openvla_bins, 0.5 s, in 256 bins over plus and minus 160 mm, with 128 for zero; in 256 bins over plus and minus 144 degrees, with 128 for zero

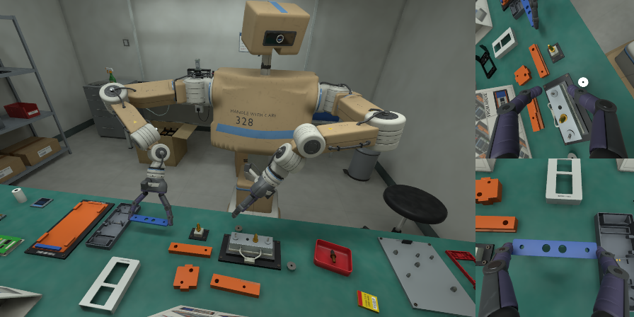R -309 214 762, -10 99 -7, -99 -9 10, 126, tips 0 -75 145, 0 72 145. L 7 168 691, -59 72 38, 45 -10 89, 41, tips 0 29 146, 0 -29 147. Base. Camera 641, 3 -86 -51

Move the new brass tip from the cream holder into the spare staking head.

128 128 128 128 128 128 235 128 128 128 128 128 128 40 130 147 147 114 127 84 128 128 128 128 128 128 128 128 128
